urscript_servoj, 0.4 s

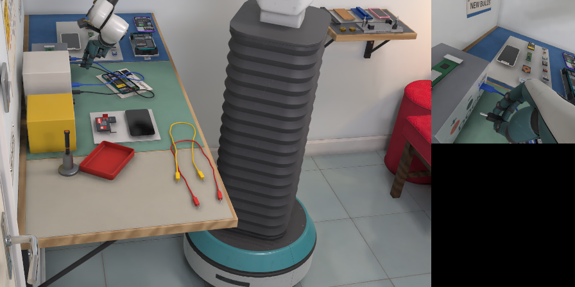R joints -20 75 89 -139 95 -19, 234 -618 56, 19 -32 -93, -86 -51 1, 5, tips 14 36 125, 26 55 126, 6 56 125, -10 43 55, -22 41 51. Torso joints 436. Base. Camera 1935 275 1020, -81 -19 -56, -29 95 8
servoj([-0.3447, 1.3172, 1.5559, -2.4328, 1.6572, -0.3371])
rq_move(243)
set_thumb([0.014, 0.036, 0.125])
set_index([0.026, 0.055, 0.126])
set_middle([0.006, 0.056, 0.125])
set_ring([-0.010, 0.043, 0.055])
set_little([-0.022, 0.041, 0.051])
set_torso([0.436])
set_base([0.000, 0.000, 0.0000])

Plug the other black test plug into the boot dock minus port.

servoj([-0.3271, 1.2970, 1.5419, -2.4576, 1.6592, -0.3559])
rq_move(255)
set_thumb([0.018, 0.062, 0.114])
set_index([0.021, 0.041, 0.120])
set_middle([0.005, 0.046, 0.120])
set_ring([-0.010, 0.042, 0.056])
set_base([0.000, 0.000, -0.0002])
